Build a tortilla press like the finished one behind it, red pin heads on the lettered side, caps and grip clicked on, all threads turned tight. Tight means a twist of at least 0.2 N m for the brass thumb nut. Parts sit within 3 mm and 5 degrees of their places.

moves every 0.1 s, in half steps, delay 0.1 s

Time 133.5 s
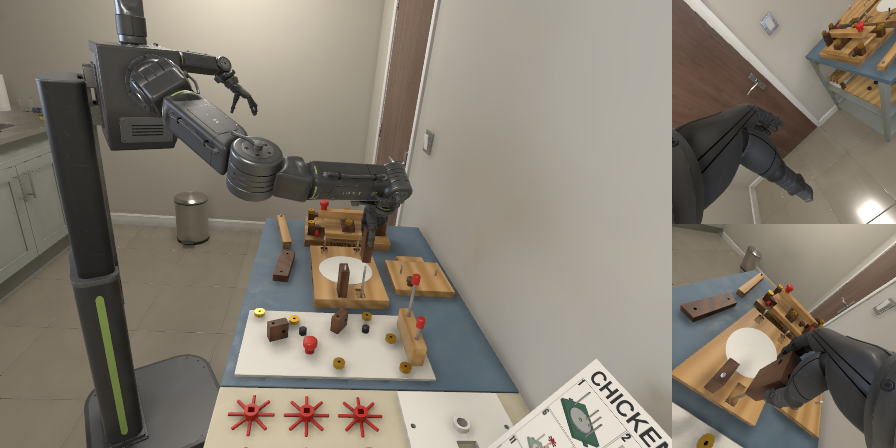C524 R530605464500600500490500599039t513511605i520563606m505563605r491536547l482535543e466552417 L402568679500600500400500502081t513510603i518411604m503410605r489410602l476412586e334520623

hold
hold
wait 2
Rt500516498i500491499
hold
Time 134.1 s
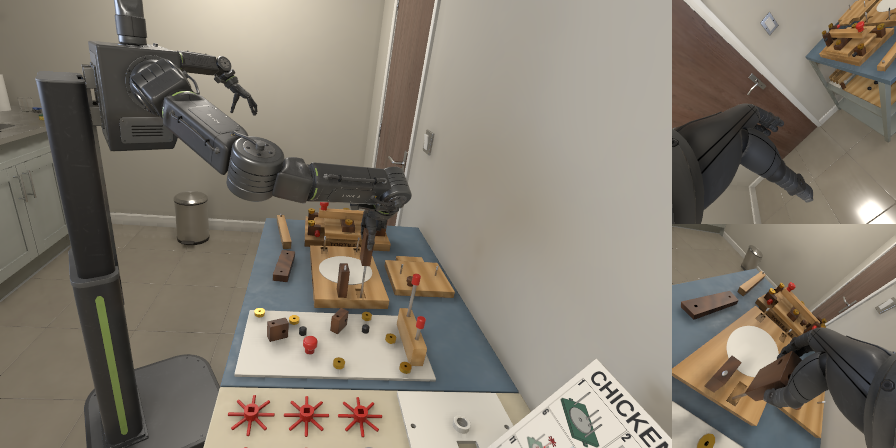C524 R530607464500600500490500599039t513511605i520563606m505563605r491536547l482535543e467552417 L402568679500600500400500502081t513510603i518411604m503410605r489410602l476412586e334520623

hold
R496500499501498498500
R497502500501494498500
R497504500e505496507
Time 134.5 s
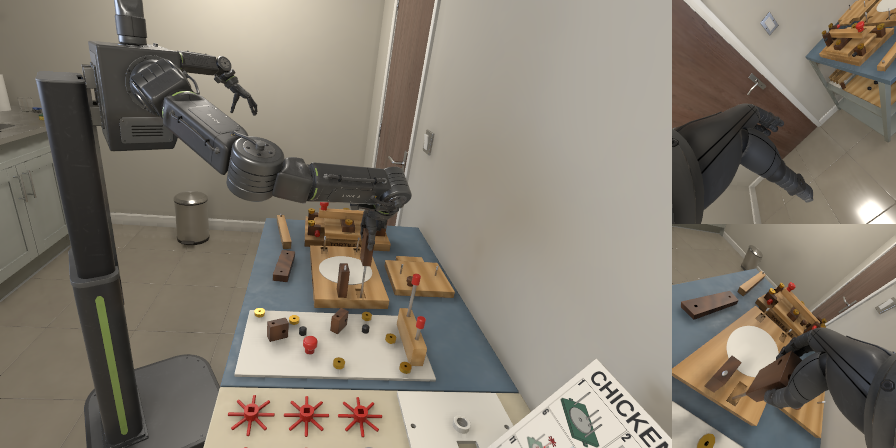C524 R530607464500600500490500599039t512511605i521562606m505563605r491536547l482535543e467552417 L402568679500600500400500502081t513510603i518411604m503410605r489410602l476412586e334520623

R497506500501496498500e506494505
R498506499
hold
R497504497
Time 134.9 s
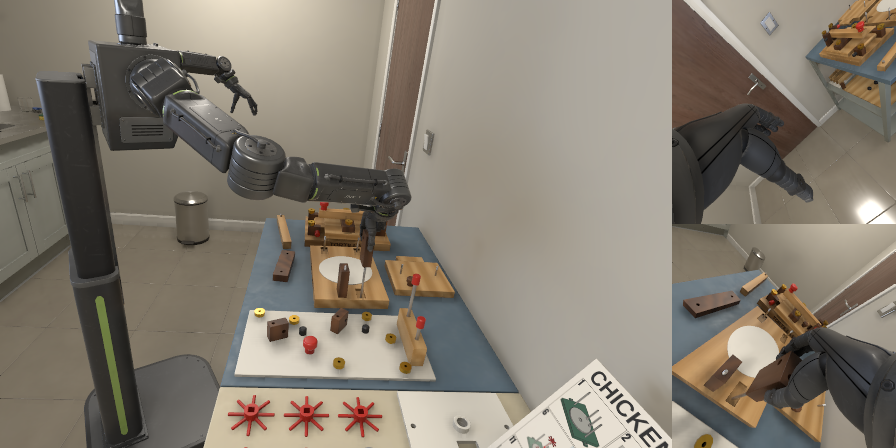C524 R530608464501600501487500599039t512511605i521562606m505563605r491536547l482535543e467552417 L402568679500600500400500502081t513510603i518411604m503410605r489410602l476412586e335520623

R497504497
hold
R498504499t502517497i499492498
R498506499
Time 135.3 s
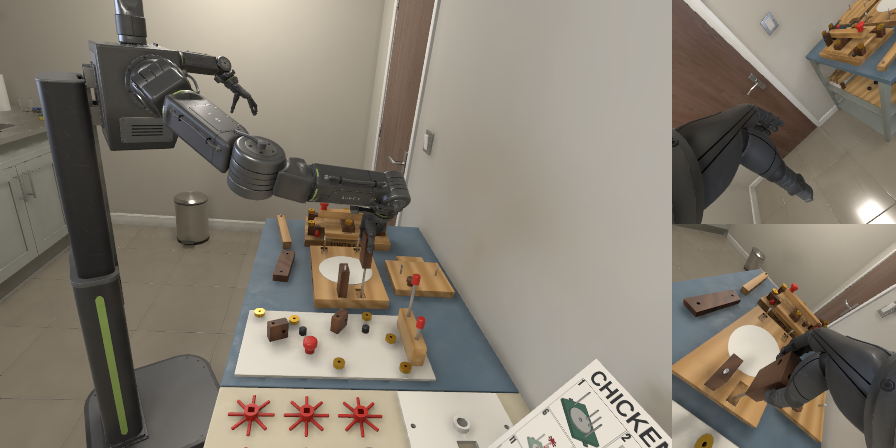C524 R530609464501600501487500599039t512511605i521562606m505563605r491536547l482535543e467552417 L402568679500600500400500502081t513510603i518411604m503410605r489410602l476412586e334520623

R497508500
hold
R498504499
hold
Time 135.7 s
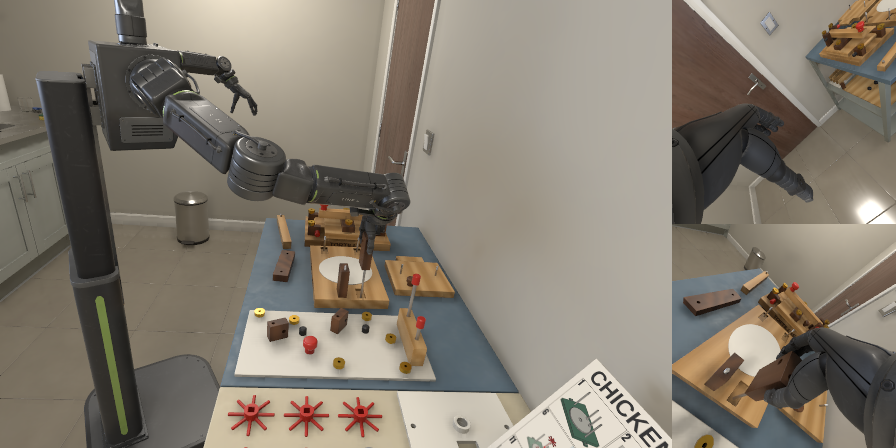C524 R530610464501600501487500599039t513511604i521563606m505563605r491536547l482535543e467552418 L402568679500600500400500502081t513510603i518411604m503410605r489410602l476412586e334520623

hold
hold
R497510497
R497522497
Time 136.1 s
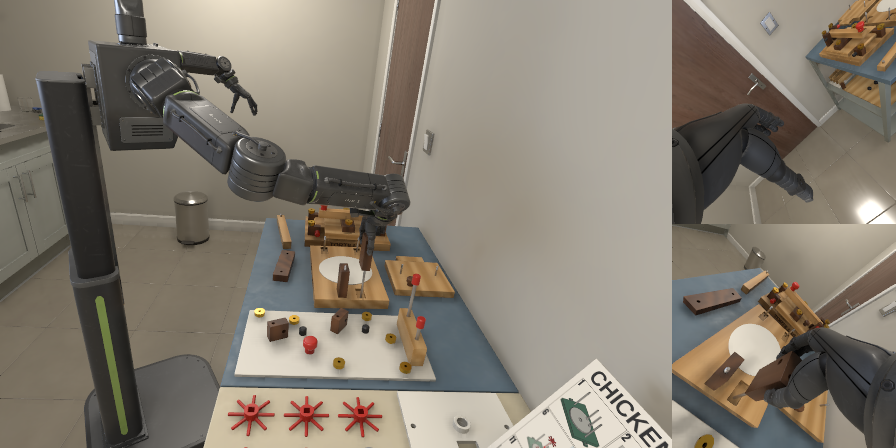C524 R530610464501600501487500599039t513511604i521563606m505563605r491536547l482535543e467553418 L402568679500600500400500502081t513510603i518411604m503410605r489410602l476412586e334520623

R496536499
R497540500
R498544499
R498544499
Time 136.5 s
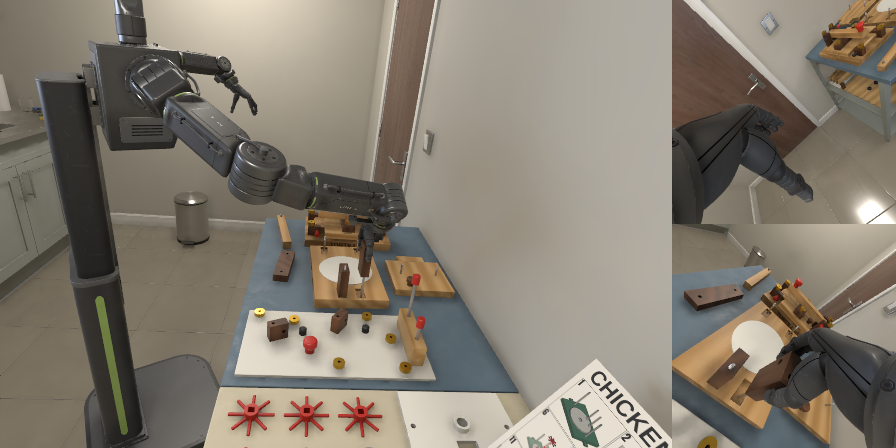C524 R530616464501600501487499599039t513511604i521563606m505563605r491536547l482535543e467555419 L402568679500600500400500502081t513510603i518411604m503410605r489410602l476412586e334520623

R498544499
R498544499
R497544500
R498544499
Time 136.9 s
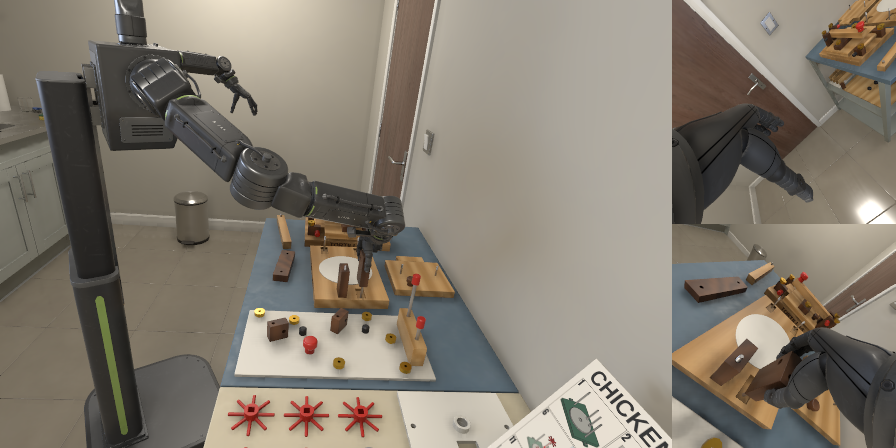C524 R530624464501600501487499599039t513511604i521563606m505563605r491536547l482535543e467559423 L402568679500600500400500502081t513510603i518411604m503410605r489410602l476412586e334520623

R497538497
R497532497498498499500
R498520499498496499500
R498510499498494499500
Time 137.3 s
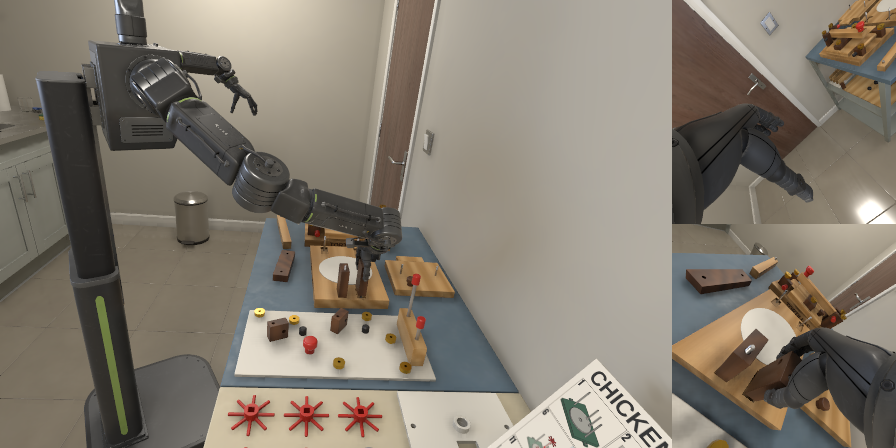C524 R530630464501600500487500599039t513511604i521563606m505563605r491536547l482535543e468562426 L402568679500600500400500502081t513510603i518411604m503410605r489410602l476412586e334520623

R499504502500498500500
R497500500500502500500
R497500500500506500500
R497498497500508500500
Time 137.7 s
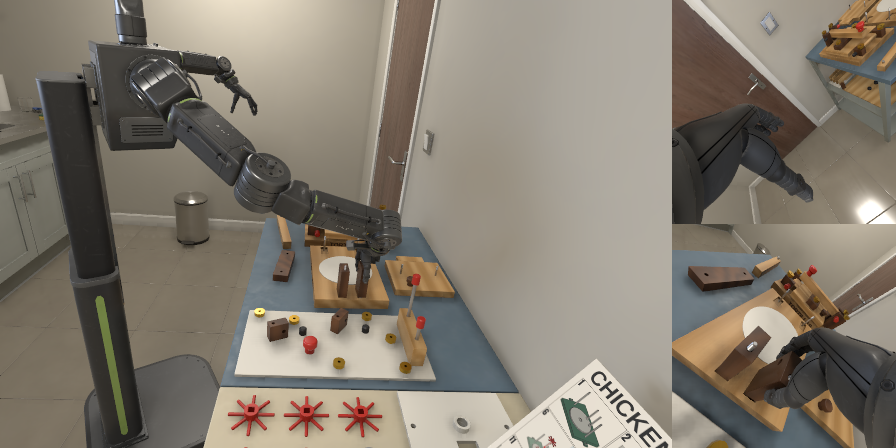C524 R530631464501600500486500599039t513511604i521563606m505563605r491536547l482535543e468563428 L402568679500600500400500502081t513510603i518411604m503410605r489410602l476412586e334520623

Rt503517498
R498500496500504500500
hold
R500500497500498500500
